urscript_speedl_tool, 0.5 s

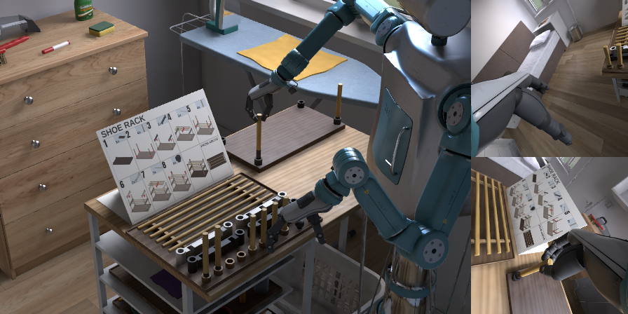R 79 1162 2151, -1 100 3, -99 -1 10, 8, tips 15 34 124, 24 57 125, 6 58 125. L 137 1037 1335, 0 100 0, 98 0 17, 96, tips 15 12 123, 21 -106 124, 4 -106 125. Base. Camera 1362, 0 52 85, 100 0 0

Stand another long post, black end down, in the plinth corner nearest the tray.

speedl(in_tool([0.002, 0.001, 0.026, 0.00, -0.01, 0.00]), a=5) # right
rq_move(255) # right
set_thumb([0.000, 0.000, 0.000]) # right
set_index([0.000, 0.000, 0.000]) # right
set_middle([0.000, 0.000, 0.000]) # right
speedl(in_tool([0.000, 0.000, 0.000, 0.00, 0.00, 0.00]), a=5) # left
rq_move(0) # left
set_thumb([0.000, 0.000, 0.000]) # left
set_index([0.000, 0.000, 0.000]) # left
set_middle([0.000, 0.000, 0.000]) # left
set_base([0.000, 0.000, 0.000])
